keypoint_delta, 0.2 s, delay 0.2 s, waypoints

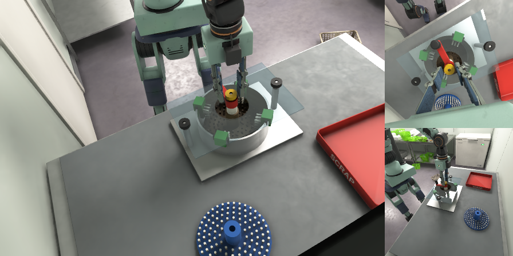R 14 559 523, 0 100 0, 98 0 21, 38. Base. Camera 1578, -12 80 59, 99 14 0

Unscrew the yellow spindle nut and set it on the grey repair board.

R500500500515500552486500447 B500500500
